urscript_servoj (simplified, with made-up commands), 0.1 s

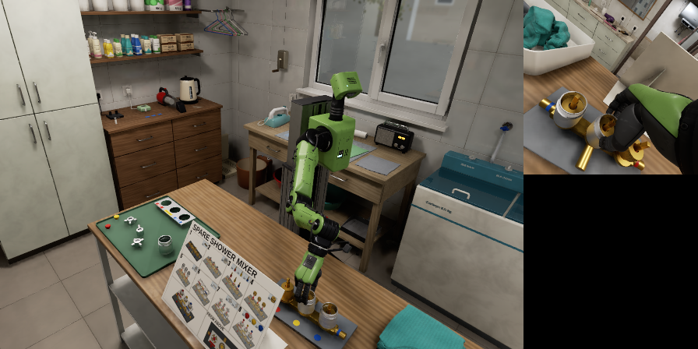R joints 47 40 61 -88 48, 583 -586 920, 2 0 -100, 31 -95 1, 43, tips 15 16 124, 24 75 125, 6 75 125, -10 43 55. Torso joints 637. Base. Camera 1139 -1173 1775, -72 50 -47, 56 83 3
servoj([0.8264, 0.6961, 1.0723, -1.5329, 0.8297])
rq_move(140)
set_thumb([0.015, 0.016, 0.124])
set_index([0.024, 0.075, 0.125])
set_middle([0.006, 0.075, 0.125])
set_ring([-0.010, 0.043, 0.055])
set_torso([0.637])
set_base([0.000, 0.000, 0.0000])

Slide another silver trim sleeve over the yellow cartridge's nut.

servoj([0.8262, 0.6950, 1.0705, -1.5322, 0.8303])
rq_move(124)
set_thumb([0.014, 0.013, 0.124])
set_index([0.024, 0.079, 0.125])
set_middle([0.006, 0.079, 0.125])
set_ring([-0.010, 0.043, 0.056])
set_base([0.000, 0.000, 0.0002])
